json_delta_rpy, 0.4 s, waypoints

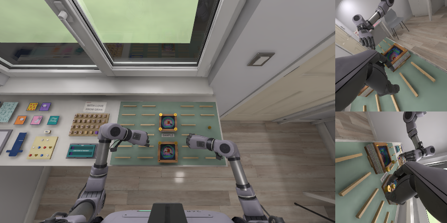R 314 -140 100, 52 20 -83, -22 97 9, 6, tips 13 31 124, 22 60 125, 5 43 66, -12 42 59, -28 39 53. L 285 148 108, -1 -4 -100, 18 98 -4, 26, tips 15 -18 125, 23 -74 126, 5 -44 74, -11 -40 66, -27 -38 60. Base. Head 0 69. Camera 216 0 814, 36 0 -93, 0 -100 0

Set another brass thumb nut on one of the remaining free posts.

{"right": {"position": {"x": -82.0, "y": 45.3, "z": -5.4}, "rotation": {"roll": 0.4, "pitch": 0.1, "yaw": 6.2}, "grip": 0.00, "thumb": {"thumb_x": 2.6, "thumb_y": 6.8, "thumb_z": -0.9}, "index": {"index_x": 0.0, "index_y": -8.0, "index_z": -2.0}, "middle": {"middle_x": 0.0, "middle_y": 1.0, "middle_z": -2.7}, "ring": {"ring_x": 0.1, "ring_y": 0.6, "ring_z": -2.2}, "little": {"little_x": 0.0, "little_y": 1.0, "little_z": -2.0}}, "left": {"position": {"x": 0.1, "y": 0.1, "z": 0.1}, "rotation": {"roll": 0.0, "pitch": -0.1, "yaw": 0.0}, "thumb": {"thumb_x": -0.4, "thumb_y": 0.4, "thumb_z": 0.0}, "index": {"index_x": 0.1, "index_y": 0.1, "index_z": 0.0}, "middle": {"middle_x": 0.0, "middle_y": -0.1, "middle_z": -0.8}, "ring": {"ring_x": -0.1, "ring_y": -0.5, "ring_z": -0.4}, "little": {"little_x": -0.3, "little_y": 0.1, "little_z": -0.8}}, "base": {"forward": -0.1, "left": 0.2, "turn_left": 0.0}, "head": {"pan": -0.1, "tilt": 0.0}}
